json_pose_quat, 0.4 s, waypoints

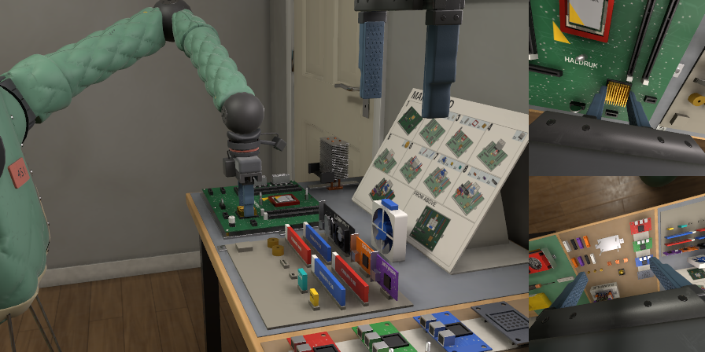R 576 -591 362, 0 0 -100, 0 100 0, 110. L 582 77 29, 1 0 -100, 0 -100 0, 35. Base. Camera 324 -1054 435, 25 93 -28, 97 -26 -2
{"right": {"position": [0.576, -0.591, 0.362], "rotation": [0.001, 0.000, -1.000, -0.001], "gripper": 0.110}, "left": {"position": [0.582, 0.077, 0.029], "rotation": [0.001, 1.000, -0.002, 0.004], "gripper": 0.035}, "base": [0.000, 0.000, 0.000]}

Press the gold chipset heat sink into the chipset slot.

{"left": {"position": [0.582, 0.076, 0.029], "rotation": [0.000, 1.000, 0.002, -0.001], "gripper": 0.063}}
